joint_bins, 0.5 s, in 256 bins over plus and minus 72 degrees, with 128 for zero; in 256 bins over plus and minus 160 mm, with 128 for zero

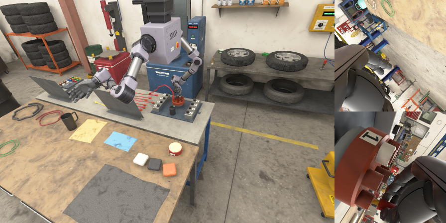R joints -45 12 86 -107 98 -46, -24 -76 122, 18 95 -26, -98 18 -2, 11, tips 14 34 124, 22 60 126, 5 61 125, -12 43 56, -28 40 51. L joints -27 62 131 -18 -101 0, 318 585 445, -25 95 -18, -93 -19 30, 96, tips 15 12 123, 26 -105 124, 5 -106 125, -16 -106 122, -40 -102 103. Torso joints 693. Base. Camera -618 1169 1019, 38 -69 -61, -90 -43 -8

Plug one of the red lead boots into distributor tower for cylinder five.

129 128 126 128 128 127 0 128 128 128 128 128 128 128 128 128 128 128 128 128 128 128 128 128 128 128 128 128 255 128 128 128 128 128 128 128 128 128 128 128 128 128 128 128 128 128 128 128
